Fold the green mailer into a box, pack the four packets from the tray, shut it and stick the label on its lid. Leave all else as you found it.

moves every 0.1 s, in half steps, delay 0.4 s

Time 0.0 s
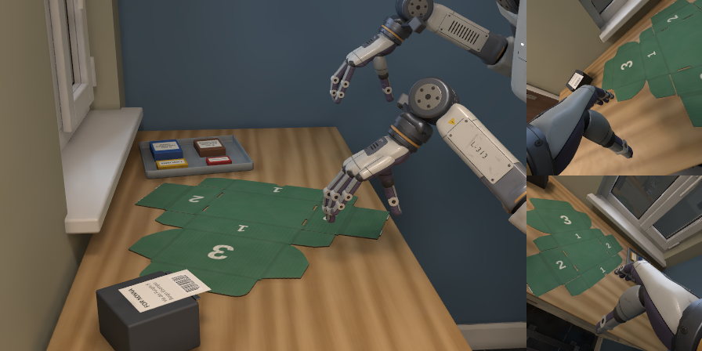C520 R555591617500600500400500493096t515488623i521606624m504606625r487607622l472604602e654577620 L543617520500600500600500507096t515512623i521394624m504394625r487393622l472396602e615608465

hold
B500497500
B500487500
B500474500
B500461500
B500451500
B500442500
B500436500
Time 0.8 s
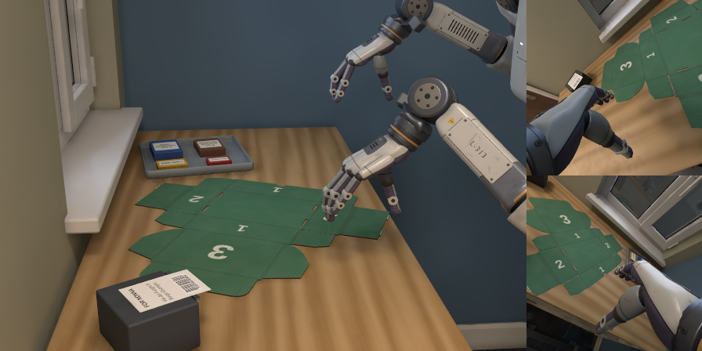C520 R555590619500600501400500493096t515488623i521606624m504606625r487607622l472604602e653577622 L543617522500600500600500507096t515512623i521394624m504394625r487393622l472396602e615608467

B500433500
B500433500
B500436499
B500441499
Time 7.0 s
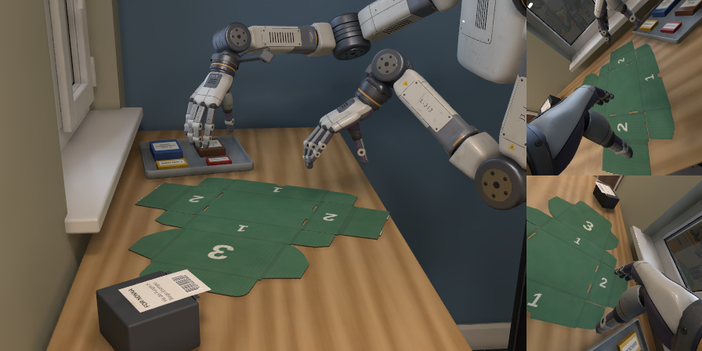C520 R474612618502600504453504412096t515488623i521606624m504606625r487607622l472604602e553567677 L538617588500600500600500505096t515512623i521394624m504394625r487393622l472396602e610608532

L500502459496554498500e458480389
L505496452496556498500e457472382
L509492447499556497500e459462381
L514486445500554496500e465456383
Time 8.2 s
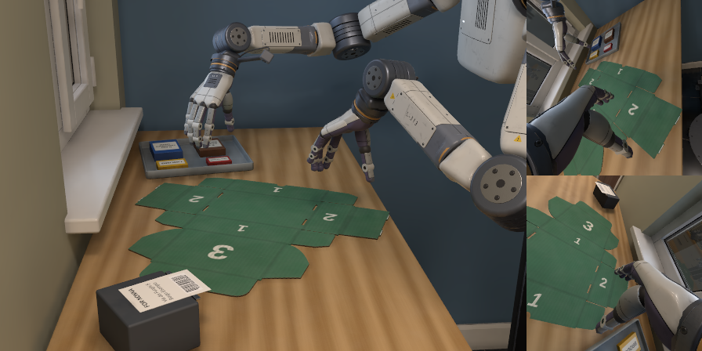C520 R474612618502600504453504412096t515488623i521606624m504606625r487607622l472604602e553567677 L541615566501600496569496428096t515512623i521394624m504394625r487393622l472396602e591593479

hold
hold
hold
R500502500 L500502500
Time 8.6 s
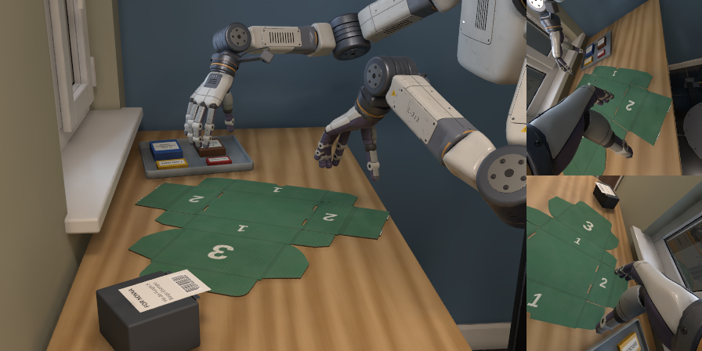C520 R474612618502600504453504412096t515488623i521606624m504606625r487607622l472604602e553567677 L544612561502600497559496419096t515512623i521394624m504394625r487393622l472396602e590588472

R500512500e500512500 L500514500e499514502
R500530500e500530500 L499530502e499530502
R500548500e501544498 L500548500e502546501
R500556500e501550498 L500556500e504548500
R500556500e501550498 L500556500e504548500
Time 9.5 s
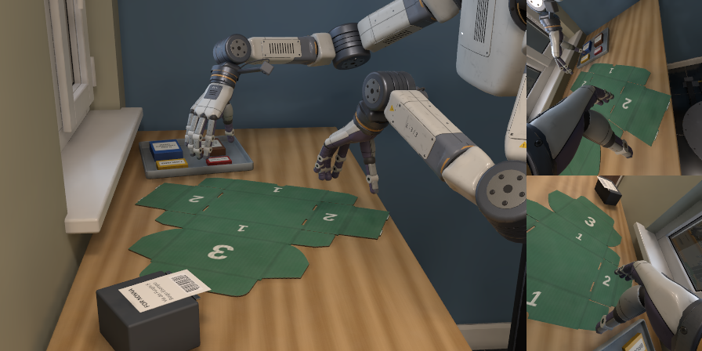C520 R474620618502600504453504412096t515488623i521606624m504606625r487607622l472604602e554574677 L544620561503600497559496419096t515512623i521394624m504394625r487393622l472396602e590595472

R500534500e497540501 L500534500e496544500
Re497528503 Le493530501
R500504500
hold
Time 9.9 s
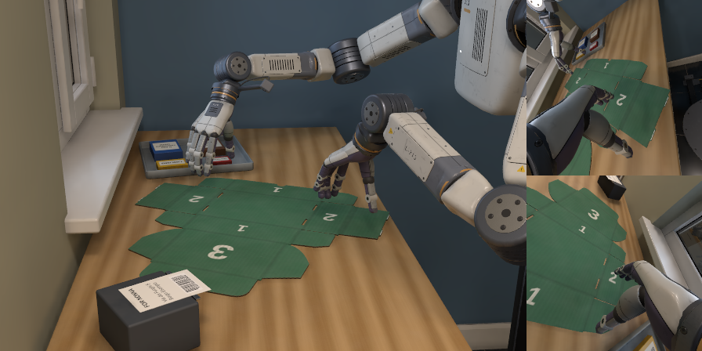C520 R474629618502600504453504412096t515488623i521606624m504606625r487607622l472604602e554583676 L544629561503600497559496419096t515512623i521394624m504394625r487393622l472396602e591604472

hold
hold
hold
R494522500 L494522500
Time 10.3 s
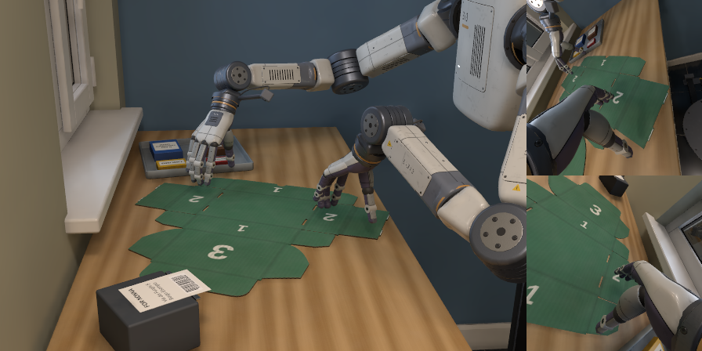C520 R474634618502600504453504412096t515488623i521606624m504606625r487607622l472604602e553589677 L544634561503600497559496419096t515512623i521394624m504394625r487393622l472396602e590610472

R489540500501500498500 L489540500
R492540499 L489540500
R494524500 L494526500
R498514499 L499516502
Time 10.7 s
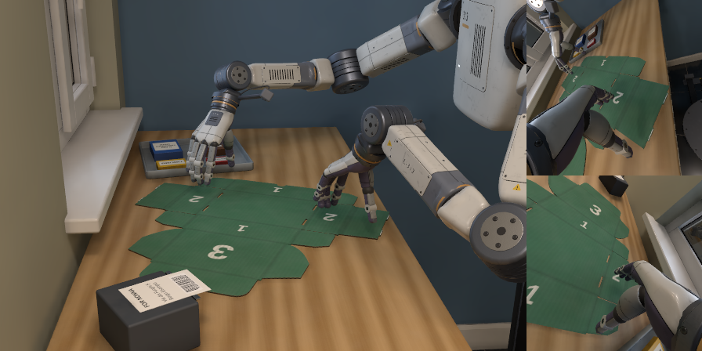C520 R474634618502600504453504412096t515488623i521606624m504606625r487607622l472604602e553589677 L544634561503600497559496419096t515512623i521394624m504394625r487393622l472396602e590610472

R502512501 L502512501
R502508501
L500506500
hold
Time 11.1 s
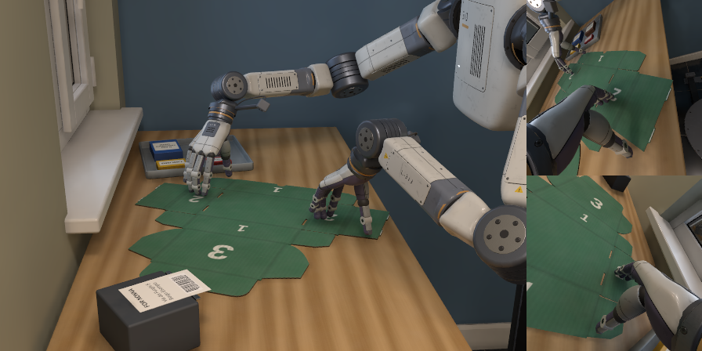C520 R472641618503600504453505412096t515488623i521606624m504606625r487607622l472604602e553590674 L542641561503600497559496419096t515512623i521394624m504394625r487393622l472396602e591611472

hold
hold
R512508498501496498500 L501506477498504499500
R522508499501492498500 L504506454498508499500m501499501
R536508498501488498500m501499501 L505506432498512499500
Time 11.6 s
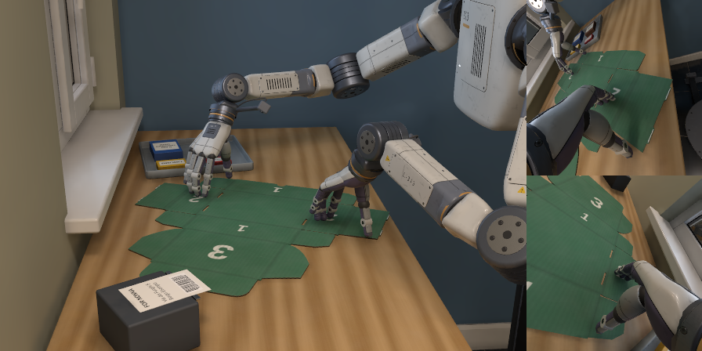C520 R472641617502600504453504412096t515488623i521606624m504607625r487607622l472604602e553591674 L542641561502600497559497419096t515512623i521394624m504394625r487393622l472396602e592611472

R542508498501486498500m502498501 L504506428497514497500
R546508498503484499500m502497501 L501506425497514497500m499505501
R547508502503484497500m503496501 L499506426497514497500m499507501
R545508502503486497500 L496506433499512497500m499508502
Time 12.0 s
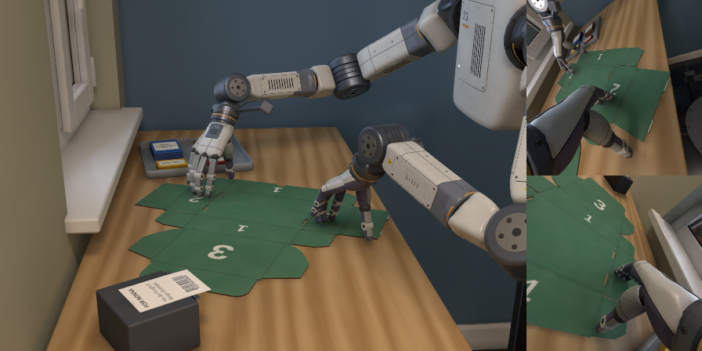C520 R475641617502600503456504410096t515488623i521606624m503609625r487607622l472604602e554591675 L542642556501600497556497417096t515512623i521394624m505389625r487393622l472396602e594609468

R540508502502488496500m503495501 L496504444496510498500m499508502
R525508502 L497504466496506498500m499508502
R512508503m503495502
Lm499507501
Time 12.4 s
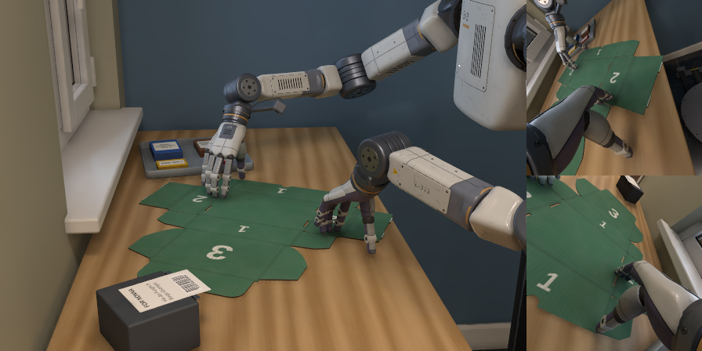C520 R483642617501600503464503407096t515488623i521606624m503609625r487607622l472604602e558592679 L542642543501600497548497412096t515512623i521394624m505390624r487393622l472396602e599599457

R504508502503498497500
L500506496
Rm502494501
Lm499506501
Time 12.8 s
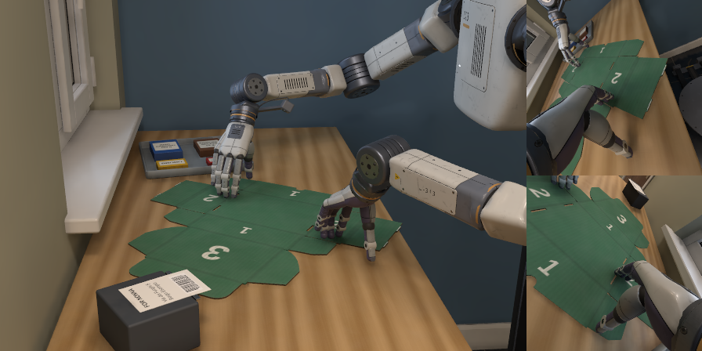C520 R487641617500600503467503405096t515488623i521606624m504608625r487607622l472604602e561592681 L542641538500600497544497410096t515512623i521394624m504392625r487393622l472396602e601594452

Lt500501500i500498499m500499500
Rm501494501 Lt500507497i500492496m500496498r500498499
Lt498514493i500485492m500492495r500491495l500495497
Lt501518488i500480487m500483489r500488492l499491494
Lt502516488i500481486m500480487r500481486l498484486
Lt500510490m500487490l498484485
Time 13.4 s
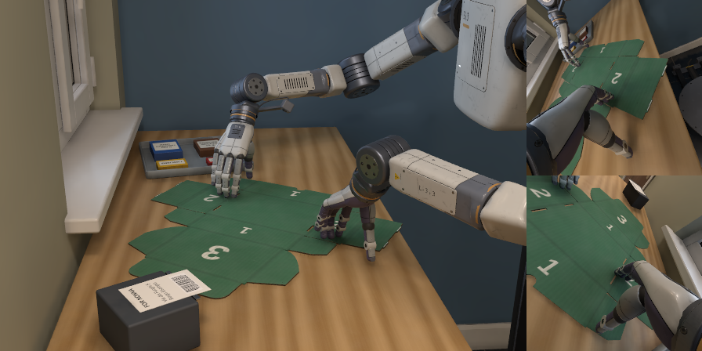C520 R487641617500600503468503405096t515488623i521606624m504607625r487607622l472604602e561592682 L542641538501600497544497410096t515513623i521394624m504393625r487393622l472396602e601594452

Lt500505495i500494494m500493494r500490492
Lt497502498i500498497
Lt500501499l499497497
Rt500499499i500502499m500500501
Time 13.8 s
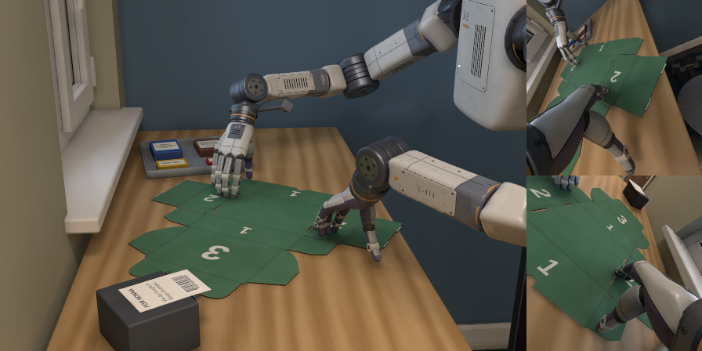C520 R487641617500600503468503405096t515488623i521606624m504607625r487607622l472604602e561592682 L542642537501600496544496410096t516532611i521376613m504376614r487379613l471387596e601594452

Rt500493497i500508496m500504498r500502499
Rt500485492i500517490m500511493r500509495l500505497
Rt500480487i500521485m500520487r500513492l499509494
Rt499484487i500519485m500519486r500520486l498516486
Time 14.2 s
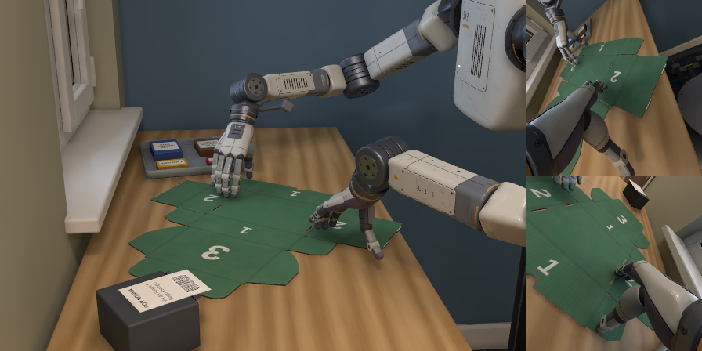C520 R487641617501600503468503405096t515488623i521606624m504607625r487607622l472604602e561592682 L542642537502600496544496411096t514536607i521370607m504370608r487369605l470376585e601594452

Rt500490491m500512490r500514489l498516485
Rr500509492
Rt500499498
Rl499503497
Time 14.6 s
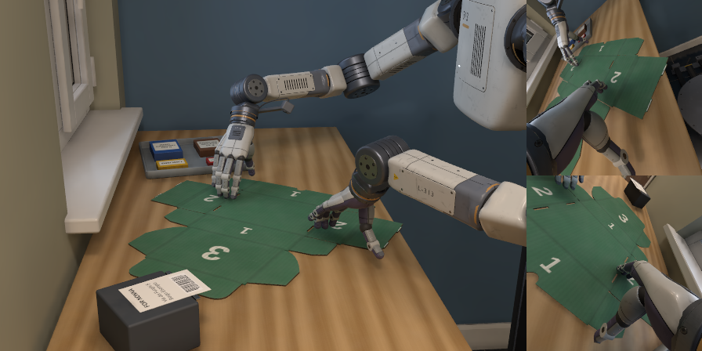C520 R487643617501600504468504405096t515474616i521620617m504619618r487615617l472609599e561593681 L542642537502600496544496411096t515536606i521370607m504370608r487369605l469375583e600594452

R500502500503500508500 L499504502497500507500
R501504498506500522500 L499506502490500519500
R503506497509498534500 L500508504485502531500
R503506497511498540500 L502508505481502535500
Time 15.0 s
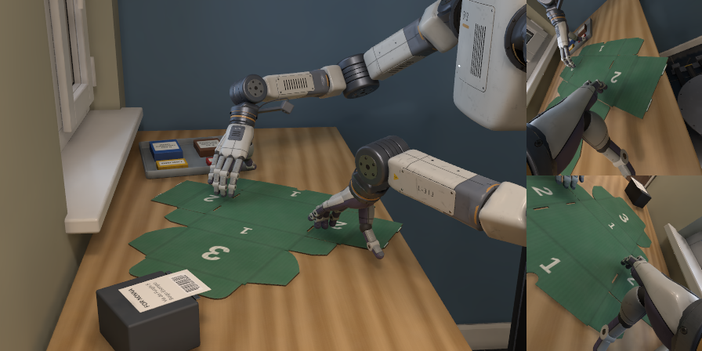C520 R487642617502600504468504405096t515464607i521630607m504630608r487630605l470623586e560592681 L542642537501600496544496411096t515536606i521370607m504370608r487369605l469375583e600594452

R503508499510498533500 L500510504486502529500
R501512498506500518500 L499512502491500516500
R500514500 L498514499498500506500
R500514500 L498514499
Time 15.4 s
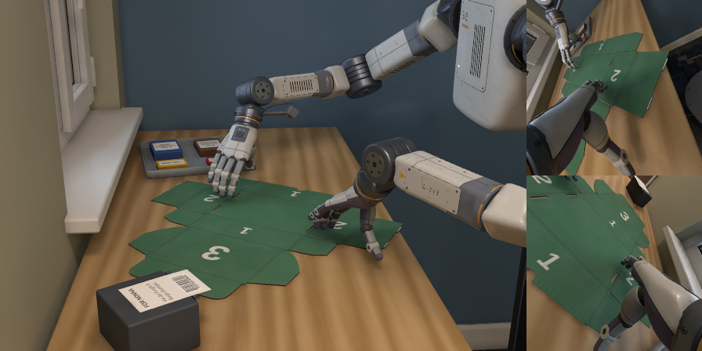C520 R487643617490599508468504405096t515464606i521630607m504631608r487630605l469625583e563593684 L541643537491599491545496411096t515536606i521370607m504370608r487369605l469375583e602595453

R505510498500498500500 L498510488500502500500
R514506493500496500500i500499500 L498506469500504500500
R523504488500492500500 L494504448498508499500
R528502486501490498500i502499501 L489504434498510499500i500502502
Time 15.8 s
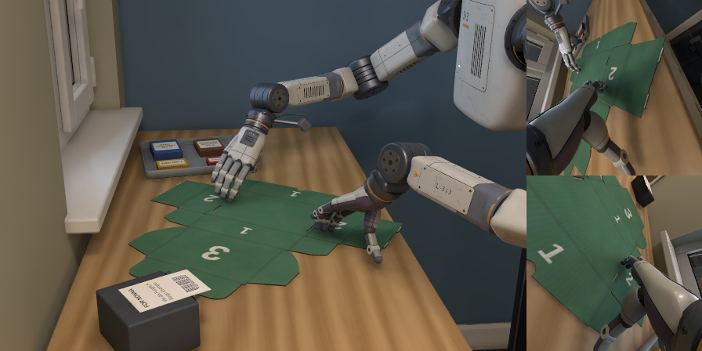C520 R486644617475596513468504405096t515464606i521630607m504631608r487630605l469625583e567594686 L541645538478596484545496411096t515536606i521370607m504370608r487369605l469375583e605598454

R530502486503488499500 L486502435498510499500
R528502490503490499500 L485502444500508500500i500504503m500502501
R522502494500492500500i503498501 L487502460498506499500
Ri503497502 Li500504503
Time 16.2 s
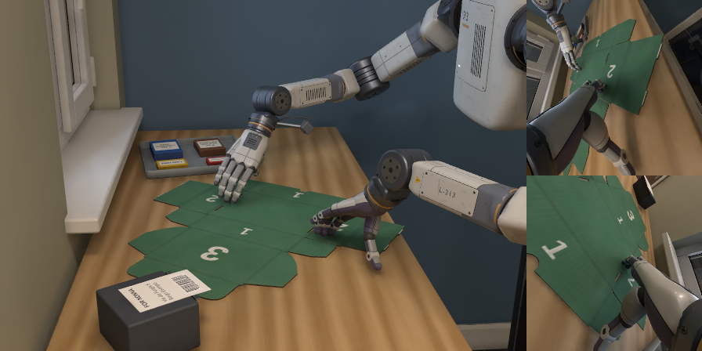C520 R489646616475596511470503405096t515464606i519630606m504631608r487630605l469625583e568595686 L540646533476596485542496409096t515536606i521368605m504369608r487369605l469375583e607593450

Li500504503
Li500505503
R500502500
Ri502497502 L499504497498500499500i500505503
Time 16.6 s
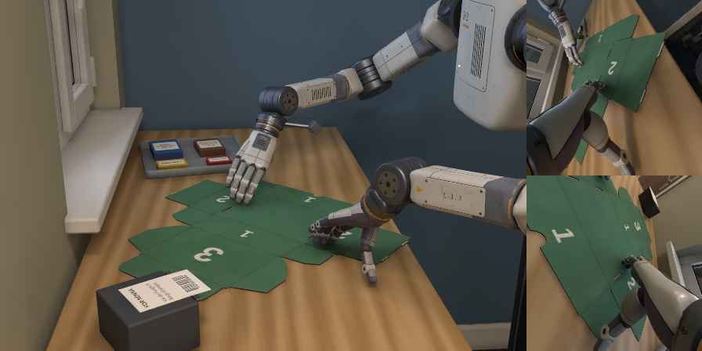C520 R494646614474596510476504403096t515464606i520631606m504631608r487630605l469625583e570595687 L537646522475596487536497407096t515536606i521369606m504370608r487369605l469375583e608584445

Lm500499500
Li500505504
Ri502497503
R500506500 L500506496
R503508499503498499500 L498508490499502497500i501506504
R516508498503494499500 L488510473497506497500
R530508495503490499500 L476508453496510498500m500501500
R544506495503484499500 L463508439496512498500
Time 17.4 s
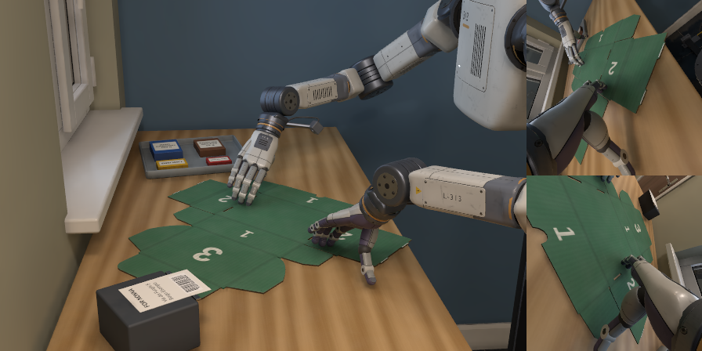C520 R494646614474596509477503403096t515464606i521630607m504631608r487630605l469625583e570595688 L537646522475596487536497407096t515536606i521369606m504369608r487369605l469375583e608583444

R548506494503482499500 L457506438496514498500i500508505
R546506498504482500500i504495503 L452506449496514498500
R541506500504486500500 L455506462496514498500i499509506
R526506500503490497500 L470506479
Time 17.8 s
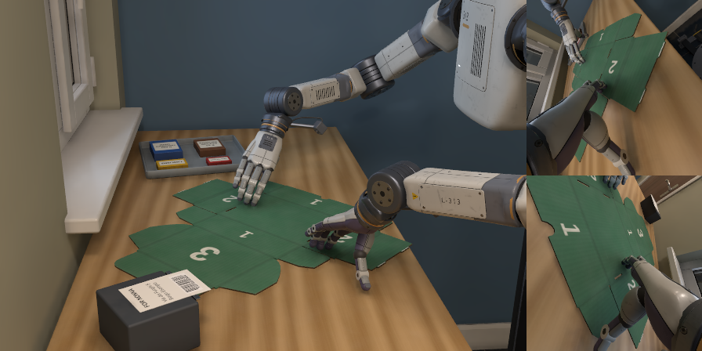C520 R498646613473596508481503402096t515464606i520631606m504631608r487630605l469625583e571595689 L534646517475596489531498405096t515536606i522368606m504369608r487369605l469375583e608581443

hold
R502506501i505495504 Li499509506
hold
Li498509505
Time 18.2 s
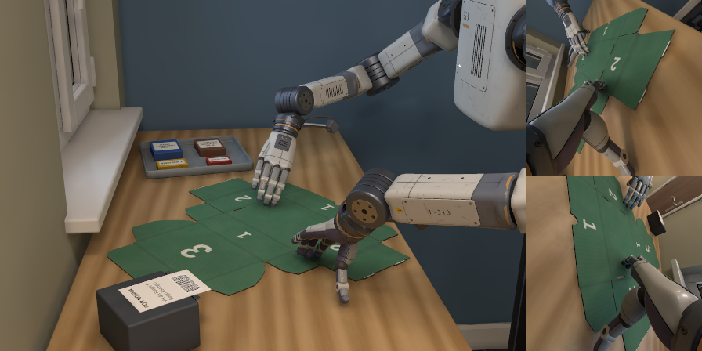C520 R505646612472596506490503401096t515464606i520630606m504631608r487630605l469625583e575593692 L527646509474596492523498403096t515536606i522369606m504370608r487369605l469375583e605578442

Ri505495504
Ri506494504 L498508495
R502504501
R503502499 L496506494i499508505
R515502500504496500500 L487504490494500500500
R536502498504492502500 L470504483494504500500i499508506
R554504497504490502500 L453506478496508498500
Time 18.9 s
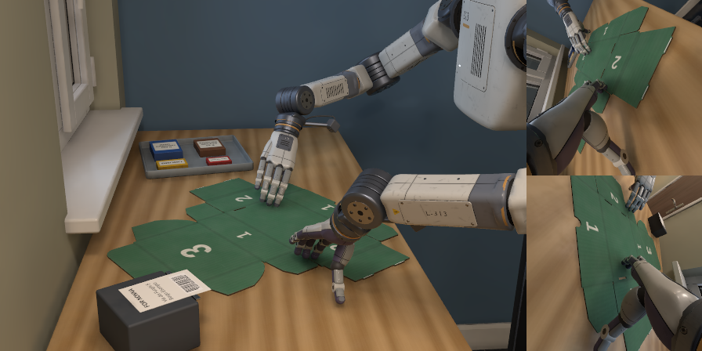C520 R507646612473596505491503400096t515464606i520631606m504631608r487630605l469625583e575593693 L525646508474596493521498402096t515536606i521370607m504370608r487369605l469375583e605578443

R561506493503488499500 L441508481496510498500
R560506491503486499500i503497503 L435508490496510498500
R556506487503486499500 L431506499496510500500
R547506487503488499500i502497502 L435508505496510500500i499507504
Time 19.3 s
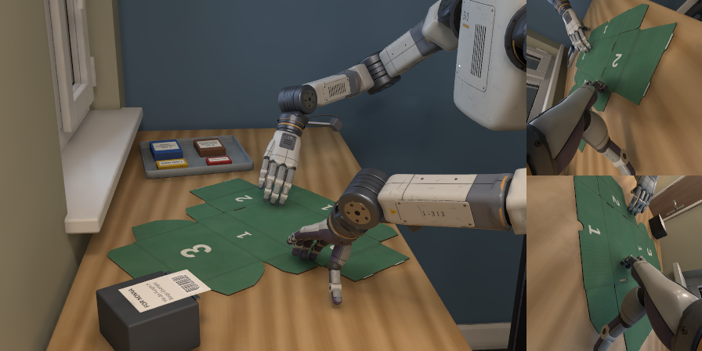C520 R509646612473596505492503400096t515464606i522629607m504631608r487630605l469625583e576592694 L524646508473596492520498402096t515536606i521370607m504370608r487369605l469375583e603579443

R535506489503490499500i502498501 L441508510494508500500
R523496492 L457498510494504498500
R510478496 L476482505i498507504
R492468509501496498500i503498501 L504472502498498499500i498506503
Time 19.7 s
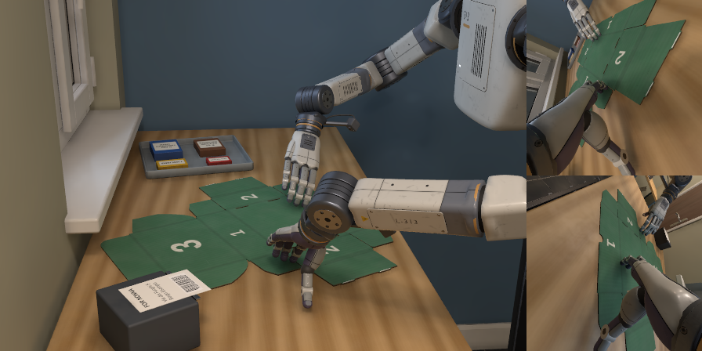C520 R520645611472596503500503400096t515464606i523628608m504631608r487630605l469625583e581591697 L514646505473596495513498401096t515536606i521371608m504370608r487369605l469375583e596583447

R469468528498494495500i499501499 L538472503503498497500i499499499
R447478549494492489500i497503498 L570476504508498492500i501494497
R429478565490492487500 L592476504513496490500i501494496
R419476574487492486500 L601474503515496489500
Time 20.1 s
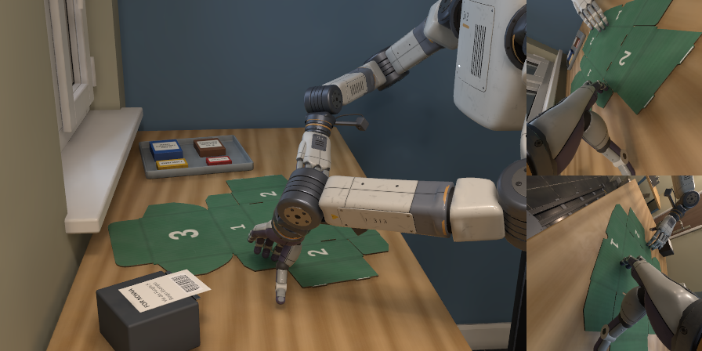C520 R526645608472596502505503400096t515464606i523628608m504631608r487630605l469625583e582590698 L504645507473596495507497400096t515536606i521373609m504370608r487369605l469375583e588586452

R418476576487490486500 L605476503516496487500
R432480563488490486500 L588478502514496488500i500499500
R448484545493494491500 L566484502510498491500
R469492528496496494500 L539492501507500494500
